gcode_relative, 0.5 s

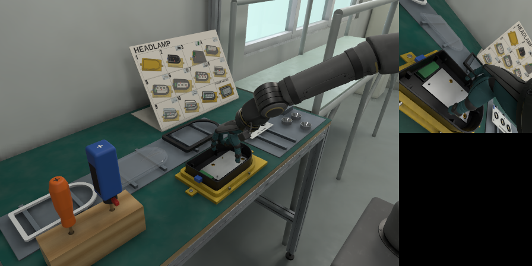R 513 115 55, 0 -1 -100, 100 0 0, 48, tips 13 -2 104, 13 81 105, 6 37 62. Base. Camera 114 643 507, 59 -63 -51, -73 -69 1

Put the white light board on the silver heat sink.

G91 G1 X-0.2 Y0.1 Z1.1 A0.0 B0.0 C0.0 S53.3
M100 (thumb) -0.2 -4.2 0.0
M100 (index) -0.1 5.8 -1.0
M100 (middle) 0.0 -0.1 1.3
